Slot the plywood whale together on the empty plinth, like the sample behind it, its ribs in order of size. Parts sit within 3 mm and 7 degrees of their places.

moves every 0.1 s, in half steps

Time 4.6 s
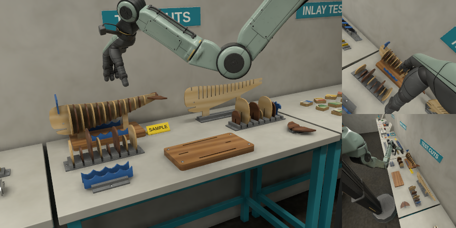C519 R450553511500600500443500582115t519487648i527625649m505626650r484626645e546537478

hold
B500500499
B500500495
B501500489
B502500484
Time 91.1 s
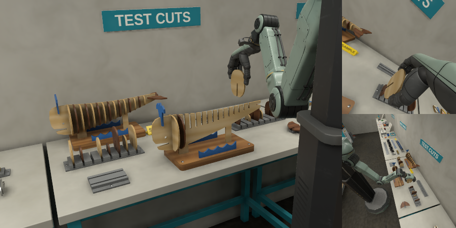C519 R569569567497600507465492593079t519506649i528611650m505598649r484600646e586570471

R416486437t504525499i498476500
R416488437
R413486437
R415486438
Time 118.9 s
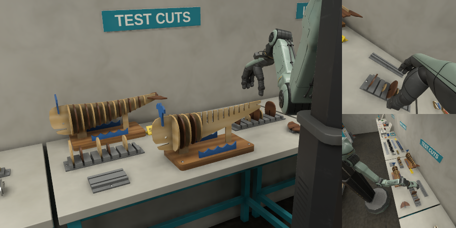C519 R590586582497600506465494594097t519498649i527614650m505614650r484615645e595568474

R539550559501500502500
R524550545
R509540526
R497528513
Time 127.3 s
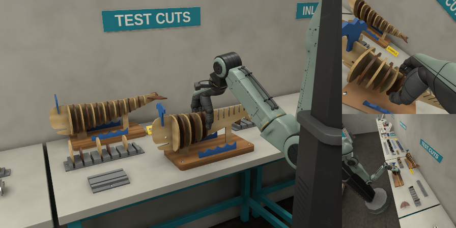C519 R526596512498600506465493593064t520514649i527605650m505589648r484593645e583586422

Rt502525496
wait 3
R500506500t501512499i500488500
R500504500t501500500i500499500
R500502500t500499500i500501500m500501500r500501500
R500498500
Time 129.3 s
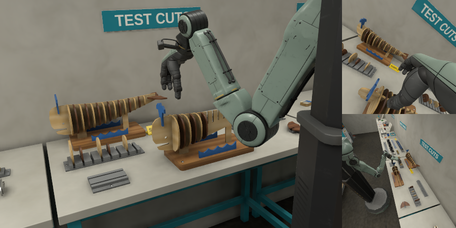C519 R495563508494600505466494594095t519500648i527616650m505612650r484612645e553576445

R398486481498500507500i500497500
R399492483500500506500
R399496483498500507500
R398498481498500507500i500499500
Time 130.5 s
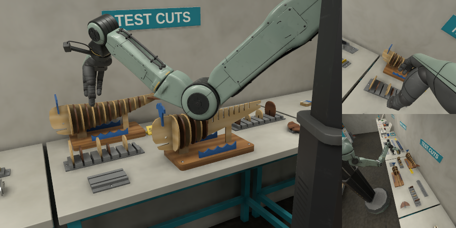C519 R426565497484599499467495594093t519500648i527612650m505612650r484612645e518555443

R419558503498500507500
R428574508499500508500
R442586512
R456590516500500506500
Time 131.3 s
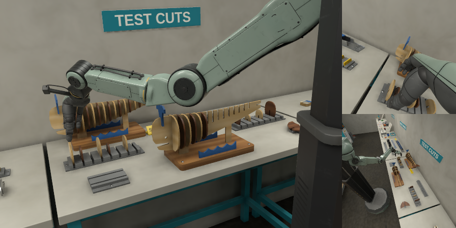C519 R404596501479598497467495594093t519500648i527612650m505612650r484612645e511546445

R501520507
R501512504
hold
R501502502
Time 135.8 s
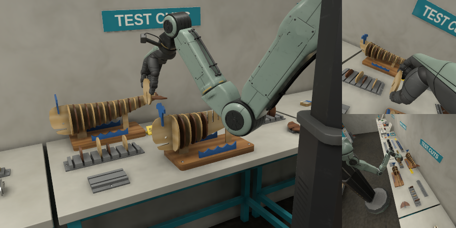C519 R480562517478597498467495594060t519517649i527603650m505588648r484591646e550572452

R603502523
R603502521
R605506516
R603508511
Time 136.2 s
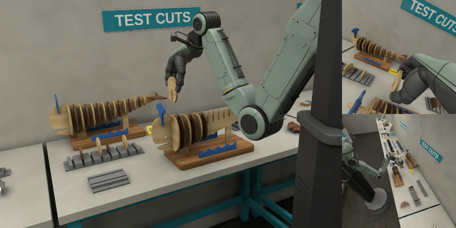C519 R503563522478597498467495594060t519517649i527603650m505588648r484591646e562577452

R602512503
R598516496
R585522486
R566524476
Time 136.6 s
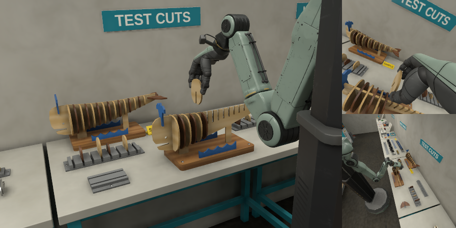C519 R525566521478597498467495594060t519517649i527603650m505588648r484591646e573581446

R540520477
R521514482
R508508488
R502506493499500498500
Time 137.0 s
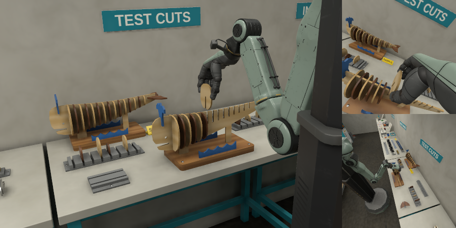C519 R531570516478598498467495594060t519517649i527603650m505588648r484591646e578583440

hold
R502500499
hold
Rt504524496
hold
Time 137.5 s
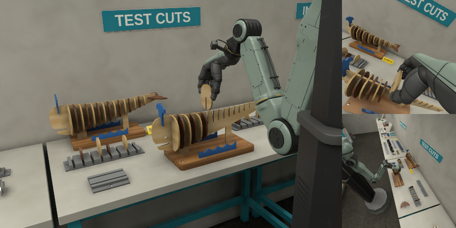C519 R531570516478598497467495594060t520516649i527603650m505588648r484591646e578583440

R499506498
R500510497499500498500
R500516497
R502522499
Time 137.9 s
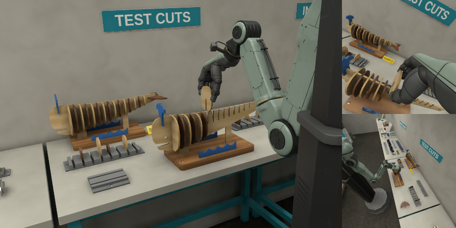C519 R531572515479598497467496594060t520516649i527603650m505588648r484591646e578584438

R500534500
R500546500
R500548500
R500542500
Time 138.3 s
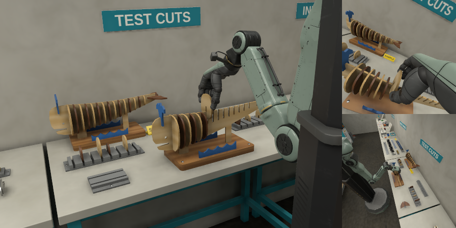C519 R531580515479598497467496594060t521517649i527603650m505588648r484591646e581585432

R500534500
R502526499
R500520500
R500516500
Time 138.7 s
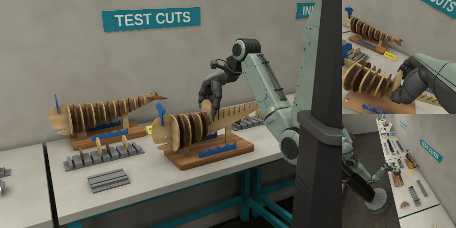C519 R531585515479598497467496594060t521517649i527603650m505588648r484591646e582586428

R500514500
hold
hold
hold
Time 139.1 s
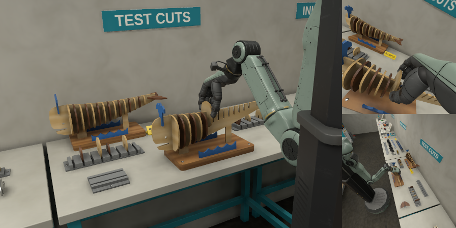C519 R531586515479598497467496594060t521517649i527603650m505588648r484591646e582586427

R500528500
R500552500500498500500
R502552499
R502538499
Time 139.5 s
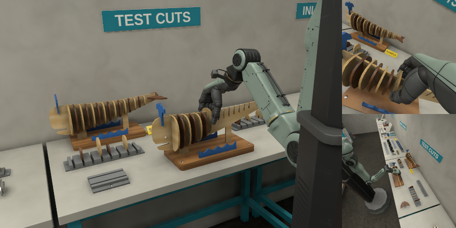C519 R531593515479598497466496594060t521517649i527603650m505588648r484591646e584586423

R500526500502500499500
R500518500t501524496
R500510500500500500500
hold
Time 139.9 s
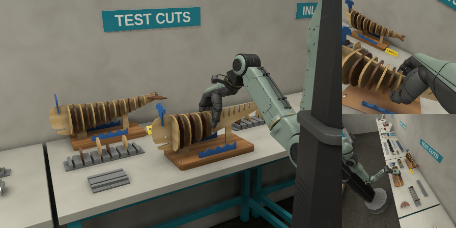C519 R531596515479598498466495594060t521517649i527603650m505588648r484591646e585586421

hold
R500506500t500512499i500488500
R500504500t500501500i500500501
R500504500t500499500i500501500m500501500r500501500
R500500500
R500492500t500499500i500500499m500502500r500502500
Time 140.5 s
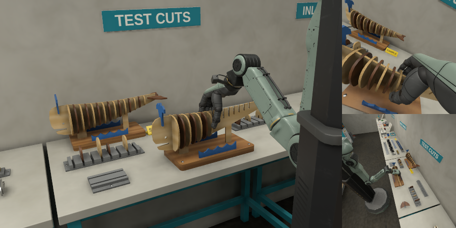C519 R532596515479598497466495594063t521515649i528605650m505589648r484591646e585586421

R503482503t500499500m500502500r500502500
R514470514t500495500i500504500m500506500r500506500
R530462530t499491500i500508501m500513501r500512500
R544456547t499490500i500510500m500517501r500515500
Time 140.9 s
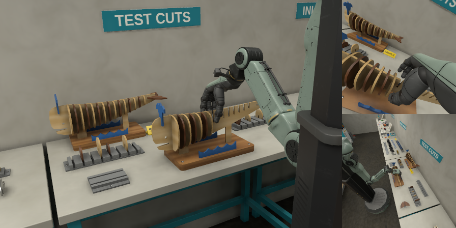C519 R535590518479598498466495594074t521510649i528610650m505596649r484598646e584586426

R556452557500500497500t499492500m500514501r500512500
R561454564502500496500t500496500
R565460565503500495500i499500500
R568468568503500495500i499498500
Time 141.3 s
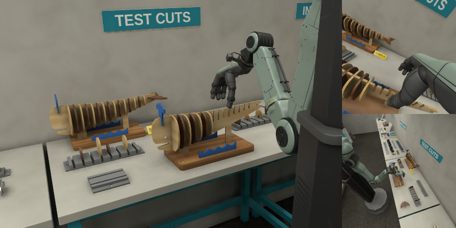C519 R548580532481598499466495594091t520502649i528616650m505609650r484610646e583583442

R569476570500502494500i500497500
R570486572502502493500i500497500
R570494572503500495500i500497500
R570500572503500495500
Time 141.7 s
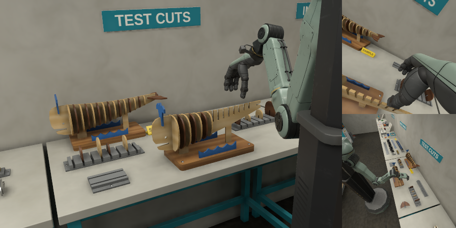C519 R564577548485599500466495594090t520502649i527612650m505610650r484610646e587578456

R570508572503502495500i500498500
R570516572505502493500
R569520570505502493500i500499500
R569522570505502493500
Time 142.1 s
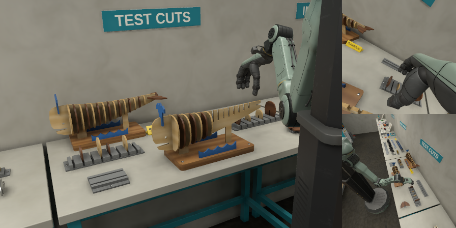C519 R580580564489599501466495594089t520502649i527610650m505610650r484610646e593573466

R569524570505502493500
R569526570505500493500
R569526570
R566526570505502496500
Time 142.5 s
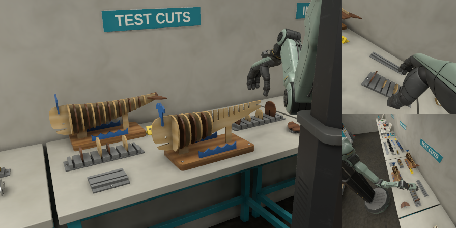C519 R596585580492600503466495594089t520502649i527610650m505610650r484610646e600567475

R566530570505502493500
R566534567505502493500
R564536567
R555538556505502496500
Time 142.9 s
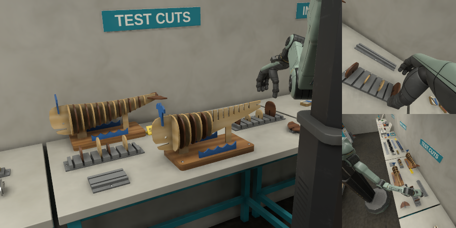C519 R611593595495600504467494594089t520502649i527610650m505610650r484610646e606557485

R540536542
R523530525503500497500
R510522515
R502514506
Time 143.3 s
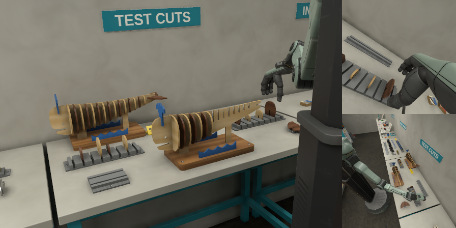C519 R618599601497600506467493594089t520502649i527610650m505610650r484610646e610552489

R498510501
hold
hold
R500500500
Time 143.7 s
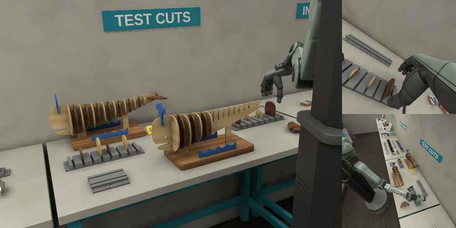C519 R618600602497600506467493594089t520502649i527610650m505610650r484610646e609552489

hold
R500504500t500501500i500497500m500498500r500499500
R500528500t500505500i500494500m500495500r500495500
R499552498t500508500i500491500m500492500r500492500
R499556498t499510500i500490500m500490500r500490500
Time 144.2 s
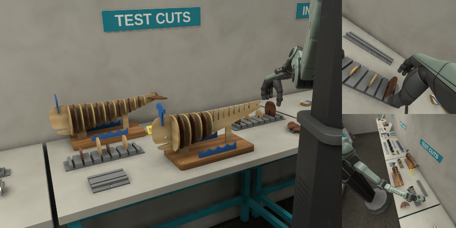C519 R618606601497600506467493594079t520506649i527604650m505605650r484605646e609552489

R500546500t499511500i500489500m500489500r500490500
R500530500t500509500i500495500m500495500r500495500
R502514499t500498500i501500500m500495500r500495500
Rt501507500i500494500m500499500r500495500
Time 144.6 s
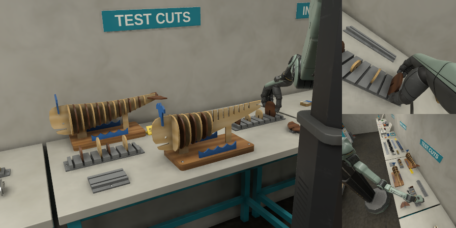C519 R618613601497600506467493594065t519513649i527598650m505595650r484596646e610552489

R500502500t501517498i500488499m500497499
Rt502526496i499484498m500495498
Rt502524497m500496499
Ri499481498m500495500r500497500
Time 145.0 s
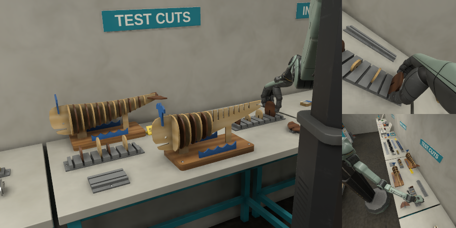C519 R618614601497600506467493594059t519517648i527599650m505590648r484592646e610552489

Rt503519497i499483498r500496500
Rt503515498i499484499m500499500
Rt502512499i500486499m500502500
Rt502513499i500484499m500502500
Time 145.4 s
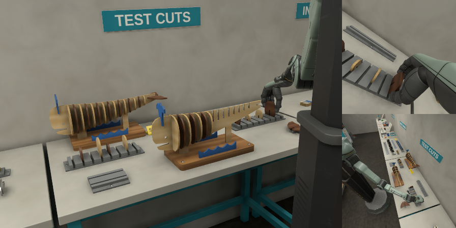C519 R618614601497600506467493594058t519517648i527599650m505588649r484588646e609552489

R500494500t502522497i500479498m500499500
R500486500t503524496i499479497m500497499
R500480500t503526496i499478497m500496499r500499500
R497474497i499477497
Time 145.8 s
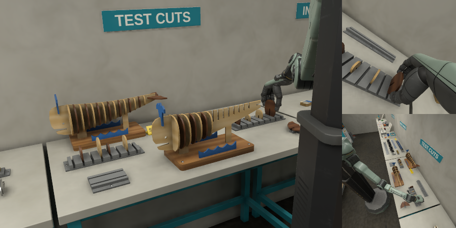C519 R618611601497600506467493594056t519517649i528598650m505586648r484588646e609552489

R486462486
R473454473
R464446463
R457440455
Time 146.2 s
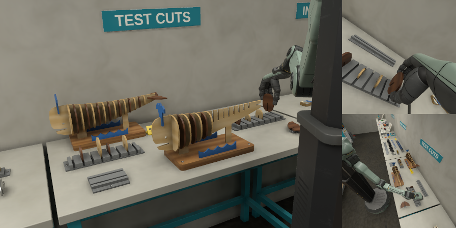C519 R613601596497600507467493594056t519517649i528598650m505585648r484587646e606558484

R449438449497500500500
R443438444
R437440438
R432446434
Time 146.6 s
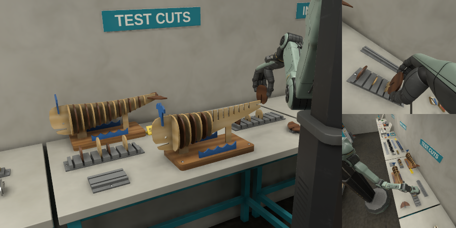C519 R600587584498600507467493594056t519517649i528598650m505585648r484587646e600566476

R429452431t505525496
R428456430
R427462428
R426468427
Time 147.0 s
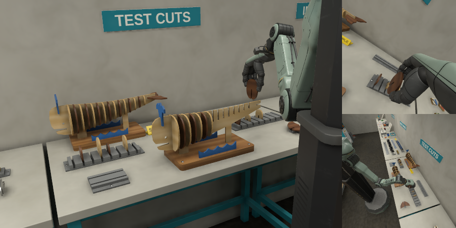C519 R585577568498600507467493594056t520517649i528598650m505585648r484587646e593572468

R426474427
R423478426
R421482425
R421484425
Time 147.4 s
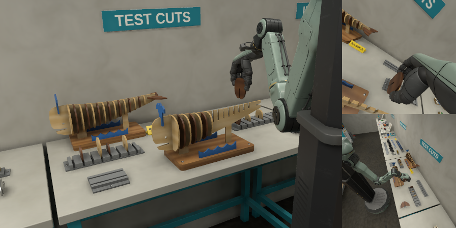C519 R568572552498600507467493594056t520517649i528598650m505585648r484587646e586577459

R421484425
R423484424
R423486424
R423490424
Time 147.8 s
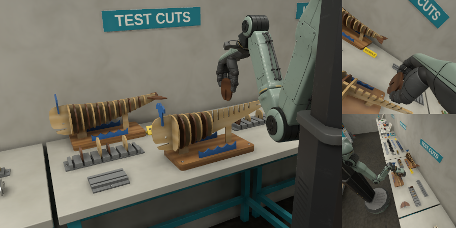C519 R551569535498600507467493594056t520517649i528598650m505585648r484587646e579580451

R430496426
R441502432
R458506449
R477512470
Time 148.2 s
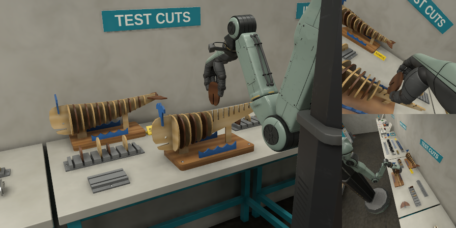C519 R538569521498600506467493594056t520517649i528598650m505585648r484587646e575582443

R490512485
R496510493
R500506497
hold
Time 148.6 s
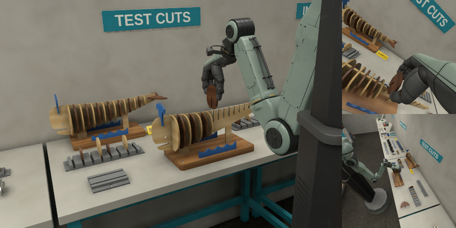C519 R536571518497600506467494594056t520517649i528598650m505585648r484587646e576583440

R500500500
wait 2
R500502500
R500506500502500499500
R500514500
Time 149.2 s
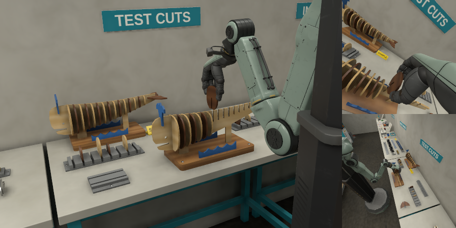C519 R536572518498600506467493594056t520517649i528598650m505585648r484587646e576583439

R502520499
R502528499
R500538500
R500544500
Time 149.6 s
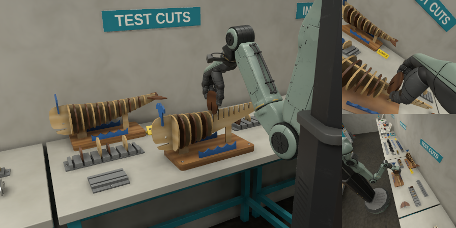C519 R536577518498600506467493594056t520517649i528599650m505585648r484587646e578584434

R500540500
R500534500
R500528500
R499522498
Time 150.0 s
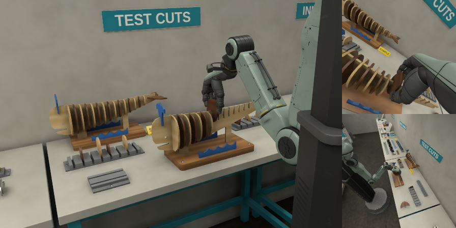C519 R536584518498600506467493594056t520517649i528599650m505585648r484587646e581585429

R499518498
R500512500
hold
hold
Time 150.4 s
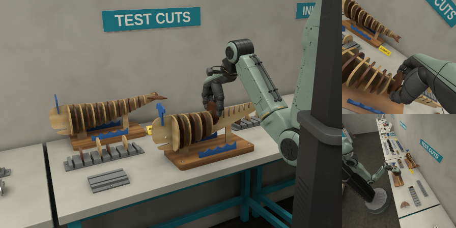C519 R536586518498600506467493594056t520517649i528599650m505585648r484587646e581586428

R500506500
R502526499
R502546499
R500546497501500502500
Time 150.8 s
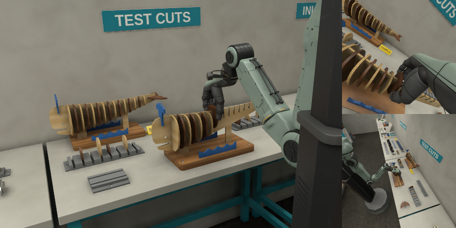C519 R536591518498600506467493594056t520517649i528599650m505585648r484587646e583586425

R500536497
R500524500
R500516500
hold
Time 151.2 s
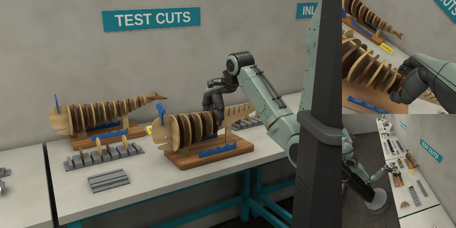C519 R536596518497600507467492594056t520517649i528599650m505585648r484587646e584586421

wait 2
R500506500t502513499i499488499
R500504500t500501500i500499500
R500502500t500499500i500501500m500501500r500501500
R500500500
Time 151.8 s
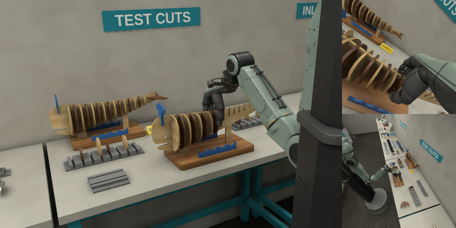C519 R536596518497600507467492594059t520515649i528601650m505586648r484588646e584586421

R500492500t500499500i500501500m500502500r500502500
R498482501m500502500r500502500
R492462499t500495500i500504500m500506500r500506500
R483442499t500493500i500508500m500513501r500512500
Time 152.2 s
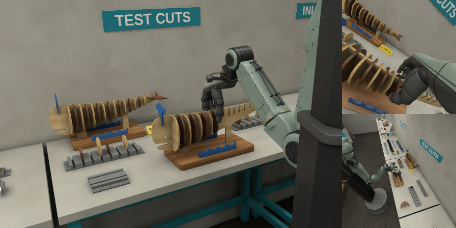C519 R535589518497600507467492594066t520512649i528603650m505590648r484592646e583586424

R469426497t500491500i499510500m500517502r500515500
R452418496m500514502r500513500
R434420493i499502500
R423430489i500499500m500503500
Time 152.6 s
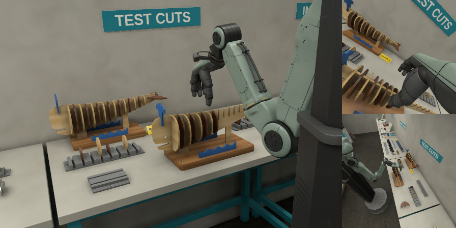C519 R523572517497600507467492594085t520505649i527611650m505607650r484607646e573583437

R413446489i500498500
R406460487i500497500
R402470486
R399480485498500501500i500498500
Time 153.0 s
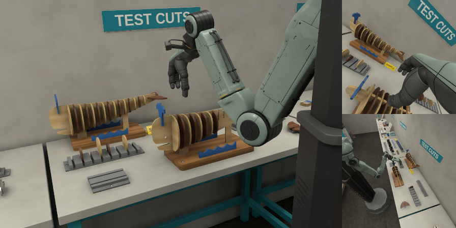C519 R502564514498600507467493594084t520505649i527608650m505607650r484608646e558577446

R396488485
R396494485
R396496485
R396498485
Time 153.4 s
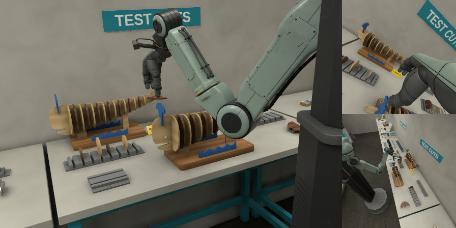C519 R479562510498600506467493594084t520505649i527608650m505607650r484608646e544571447

R396500485
R398504487
R399512488
R401522491
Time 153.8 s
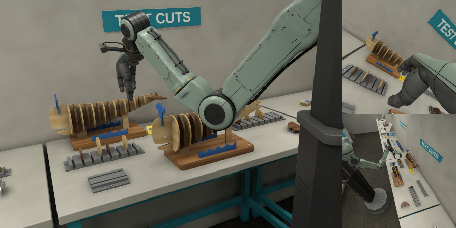C519 R456564508498600506467494594084t520505649i527608650m505607650r484608646e531564446

R404536494
R409548500
R421564506
R432578510
